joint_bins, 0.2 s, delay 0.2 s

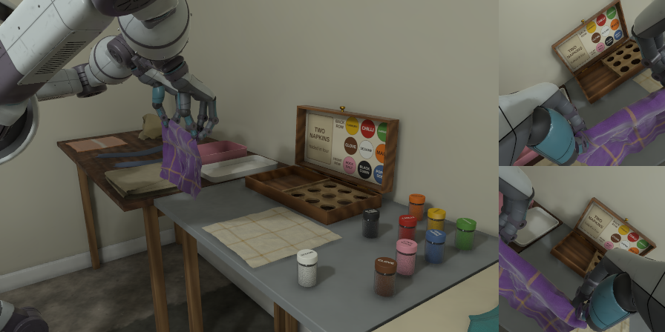R joints -2 125 42 135 81 -60 75, 583 -202 261, -9 -1 -100, 100 3 -9, 0, tips 20 54 151, 31 64 153, 6 66 153. L joints 119 34 -72 128 66 -101 81, 592 -10 263, -8 0 -100, -99 10 8, 0, tips 22 -55 150, 29 -71 154, 6 -68 152. Torso joints 379. Base. Camera 23 -1224 497, 56 78 -28, 81 -59 -4

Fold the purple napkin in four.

126 127 129 130 124 127 131 1 128 128 128 128 128 128 128 128 128 126 129 127 130 126 128 129 1 128 128 128 128 128 128 128 128 128 126 128 128 128
